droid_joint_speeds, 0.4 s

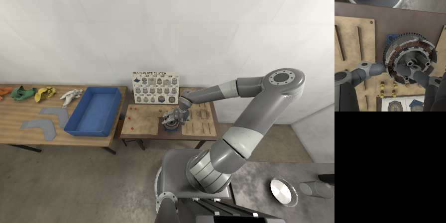R joints 49 58 65 133 -93 53 -32, 439 85 79, 2 11 -99, -2 99 11, 24, tips 0 -25 157, 30 121 160, 0 22 160, -30 119 162. Torso joints 845. Camera 10 158 875, 55 1 -84, 3 -100 0

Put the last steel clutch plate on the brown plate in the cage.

[0.11, -0.11, 0.16, 0.01, 0.20, 0.07, -0.16, 0.84, 0.000, 0.000, 0.000, 0.000, 0.003, -0.002, 0.000, 0.000, 0.000, 0.000, 0.004, -0.002, 0.000]
